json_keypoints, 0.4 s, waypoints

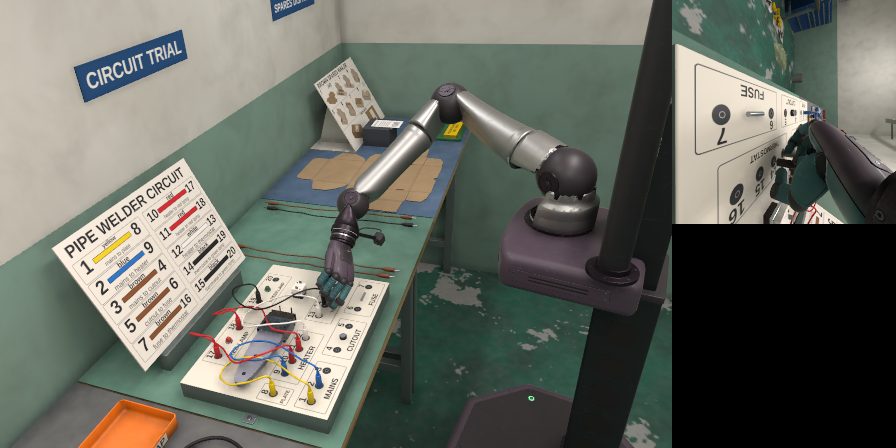R 493 287 833, 43 48 -76, -74 67 1, 12, tips 18 28 106, 17 66 108, 6 44 74, -10 40 68, -21 39 59. Base. Camera -59 1083 1591, 46 -73 -50, -86 -50 -7
{"arm": {"points": [442.0, 228.7, 925.3, 505.0, 276.0, 833.4, 481.5, 297.1, 833.6], "thumb": [17.7, 28.4, 106.2], "index": [17.3, 66.2, 107.6], "middle": [6.2, 43.8, 73.9], "ring": [-9.7, 39.8, 67.9], "little": [-21.3, 38.6, 59.1]}, "base": [0.0, 0.0, 0.000]}

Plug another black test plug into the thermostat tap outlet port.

{"arm": {"points": [451.8, 243.5, 941.5, 504.3, 276.0, 837.4, 482.2, 298.2, 837.9], "thumb": [17.5, 28.0, 106.7], "index": [17.5, 65.7, 108.1], "middle": [6.1, 44.0, 74.4], "ring": [-9.8, 39.9, 68.8], "little": [-20.9, 38.6, 58.8]}, "base": [0.0, -0.1, 0.000]}
